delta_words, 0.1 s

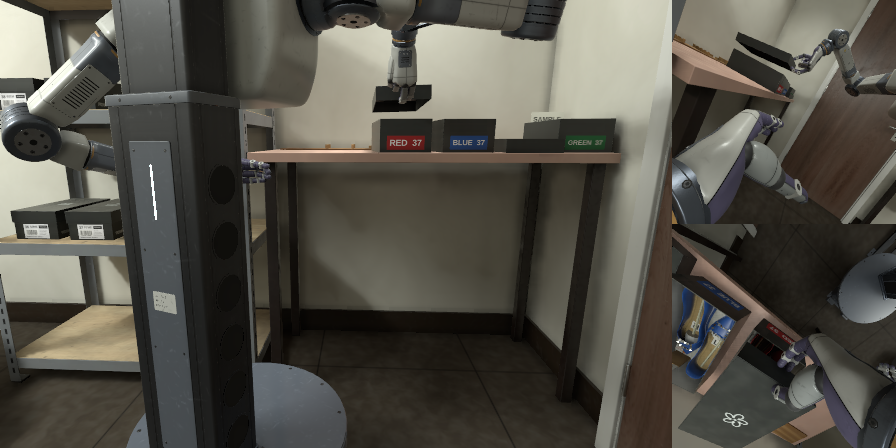R 195 -142 1142, 5 42 91, 2 91 -42, 29, tips 15 27 124, 22 70 125, 4 71 126, -10 43 56, -22 42 51. L -226 90 985, 74 23 -63, -67 34 -66, 96, tips 15 12 123, 21 -106 124, 4 -106 125, -13 -107 122, -28 -104 102. Base. Camera 854, 0 21 98, 100 0 0

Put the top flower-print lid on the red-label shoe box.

R right 2 down 1 away 6 tipnear 3 ccw 2 tipright 1 close 15t506540481i499478492m500474488r500501500l501499500 L right 0 B500500500
